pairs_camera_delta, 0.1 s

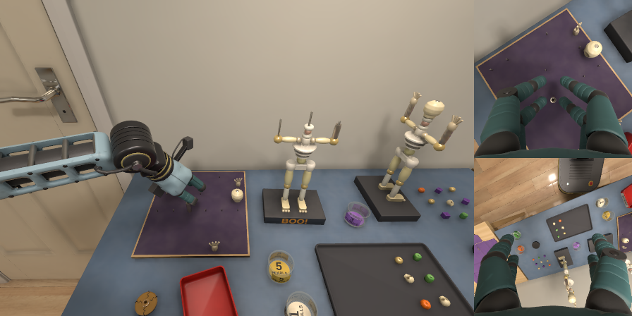R 375 6 164, 0 80 60, -94 -21 27, 112, tips 19 -66 131, 19 66 131, -19 66 131, -19 -66 131. L -116 84 572, 27 46 85, 83 34 -45, 19, tips 19 18 131, 19 -18 131, -19 -17 131, -19 18 131. Base. Head 20 37. Camera 482, 0 -80 -61

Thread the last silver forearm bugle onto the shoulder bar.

R: position x=+0 y=+0 z=+0 rotation rx=+0.1 ry=+0.0 rz=+0.0 index index_x=+0 index_y=+0 index_z=+0 middle middle_x=+0 middle_y=+0 middle_z=+0 ring ring_x=+0 ring_y=+0 ring_z=+0 | L: position x=+1 y=+7 z=+4 grip=+1 thumb thumb_x=+0 thumb_y=+0 thumb_z=+0 index index_x=+0 index_y=+0 index_z=+0 middle middle_x=+0 middle_y=+0 middle_z=+0 ring ring_x=+0 ring_y=-1 ring_z=-1 | base forward=+0 left=+0 turn_left=+0.0
